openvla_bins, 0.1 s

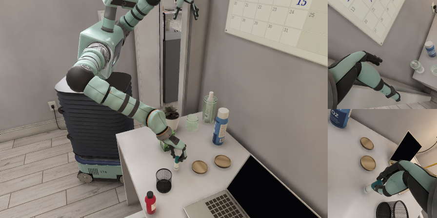R 55 198 839, 0 84 55, 92 22 -33, 11, tips 13 27 104, 18 51 106, 3 50 105. L 102 -430 960, 0 84 55, -100 -3 4, 81, tips 13 10 103, 18 -89 104, 3 -89 105. Camera 703, 0 -84 -55

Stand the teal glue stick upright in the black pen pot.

127 117 119 128 134 132 0 128 128 128 128 127 127 128 128 128 128 128 128 128 128 128 255 128 128 128 128 128 128 128 128 128
